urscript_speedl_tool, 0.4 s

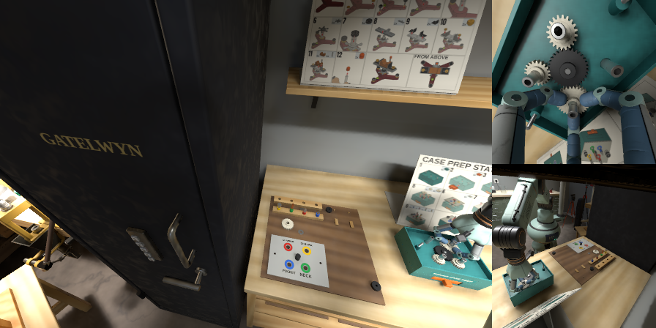R 715 638 306, 0 100 -1, 10 1 99, 21, tips 0 -19 132, 15 9 132, -17 9 133. Base. Camera 1567, 0 65 76, 100 0 0

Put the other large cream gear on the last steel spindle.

speedl(in_tool([0.007, 0.001, -0.065, 0.00, 0.00, 0.00]), a=5)
rq_move(215)
set_thumb([0.000, 0.000, 0.000])
set_index([0.000, 0.000, 0.000])
set_middle([0.000, 0.000, 0.000])
set_base([0.000, 0.000, 0.000])
